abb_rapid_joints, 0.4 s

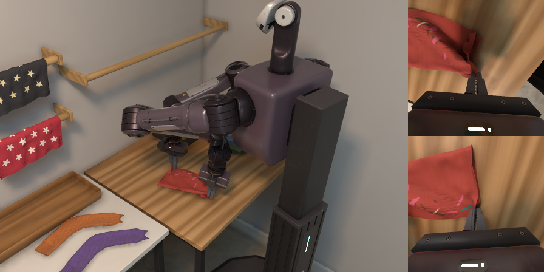R joints 78 -16 -112 54 -67 5 48, 443 132 815, -5 4 -100, 91 41 -3, 3. L joints 72 30 -123 137 -76 -48 138, 199 134 829, 14 2 -99, -86 -49 -13, 2. Torso joints 770. Base. Camera -626 895 1822, 63 -55 -54, -64 -77 3
T_ROB_R: MoveAbsJ [78.1,-16.0,-112.1,53.7,-66.7,5.2,48.2], vmax, fine, tool0;
T_ROB_R: g_MoveTo 2.6;
T_ROB_L: MoveAbsJ [72.3,29.7,-122.9,136.6,-75.7,-48.0,137.6], vmax, fine, tool0;
T_ROB_L: g_MoveTo 1.8;
Set_torso [769.6];
Set_base [0.0,0.0,0.0];

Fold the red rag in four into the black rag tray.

T_ROB_R: MoveAbsJ [77.9,-16.0,-112.2,53.6,-66.5,5.1,48.2], vmax, fine, tool0;
T_ROB_R: g_MoveTo 0.0;
T_ROB_L: MoveAbsJ [72.0,30.0,-123.1,136.4,-75.1,-48.4,136.8], vmax, fine, tool0;
T_ROB_L: g_MoveTo 13.8;
Set_base [0.0,-0.1,0.0];
